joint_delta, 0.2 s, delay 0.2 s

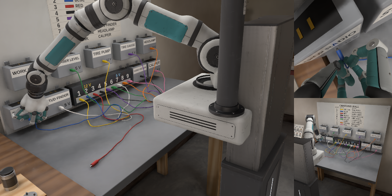R joints -31 56 74 -24 28 -135, 732 342 69, 45 4 -89, -89 -7 -45, 14, tips 0 28 100, 25 -8 108, 8 3 141, -8 1 139, -25 -8 109. Torso joints 752. Base. Camera -283 769 526, 60 -71 -36, -78 -63 -5

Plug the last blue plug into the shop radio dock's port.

R502505486507505490486i500500500m490497495r511498494l500500501 B500500500
